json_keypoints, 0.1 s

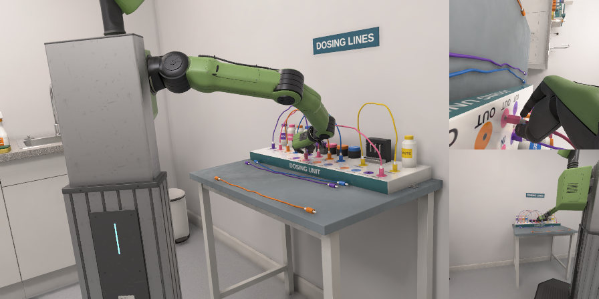R 422 -593 881, 76 -26 -59, 35 94 3, 6, tips 15 32 124, 16 62 125, 7 45 63, -10 43 56. Base. Camera -1100 -396 1220, 98 9 -19, 7 -99 -9
{"arm": {"points": [330.9, -561.2, 952.3, 417.8, -604.8, 880.8, 426.8, -580.6, 881.7], "thumb": [14.5, 32.4, 123.9], "index": [15.5, 61.7, 125.4], "middle": [6.6, 44.7, 62.6], "ring": [-9.8, 42.7, 55.7]}, "base": [0.0, 0.0, 0.000]}

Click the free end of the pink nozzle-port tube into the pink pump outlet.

{"arm": {"points": [330.2, -562.9, 957.7, 418.4, -604.7, 886.8, 426.5, -580.8, 887.3], "thumb": [14.7, 32.7, 123.9], "index": [15.5, 61.0, 126.2], "middle": [6.6, 43.7, 65.6], "ring": [-9.8, 41.7, 58.7]}}
